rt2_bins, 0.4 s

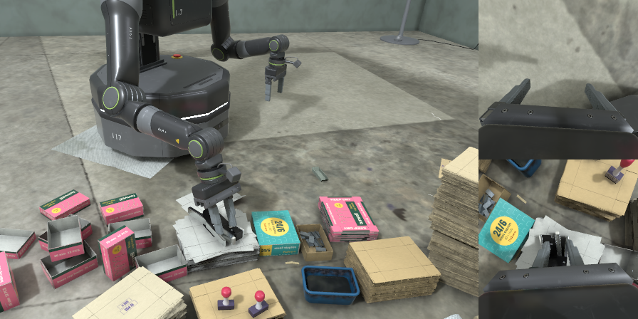R 567 -452 95, 35 -9 -93, -26 -97 0, 33. L 320 334 142, 0 0 -100, 0 -100 0, 110. Camera 928 -1059 696, -41 76 -51, 86 50 4

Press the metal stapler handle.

0 128 128 119 129 128 128 178 128 128 128 128 128 128 0
